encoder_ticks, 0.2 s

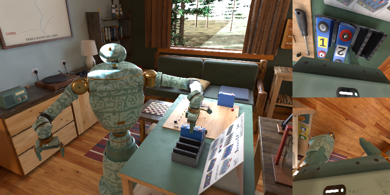R joints 16 52 3 113 164 164 124, 374 -429 50, -9 0 -100, 0 -100 0, 110. L joints 82 67 -68 100 126 -120 -58, 477 388 139, 0 -1 -100, 76 -65 1, 36. Torso joints 308. Base. Camera 1363 -123 802, -88 23 -41, 26 97 -2
2229,2635,2077,3330,3916,3912,3458,110,2977,2805,1270,3188,3479,686,1390,36,308,0,0,2048

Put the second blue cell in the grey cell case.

2227,2635,2080,3330,3916,3912,3457,110,2972,2805,1271,3190,3474,690,1389,26,308,0,0,2048
